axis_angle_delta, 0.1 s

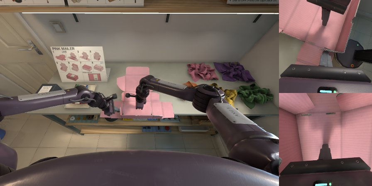R 490 17 866, 4 17 -99, 100 2 4, 0. L 440 152 906, 12 -44 -89, -97 -26 0, 0. Base. Head 0 54. Camera 124 1 1562, 58 0 -81, 0 -100 0

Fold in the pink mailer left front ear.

right position: -0.2 -0.1 -1.4; rotation: 0.35 0.94 -0.02 0.3
left position: -0.1 -3.3 0.0; rotation: 0.46 0.12 -0.88 8.5
base: 0.0 0.0 0.0
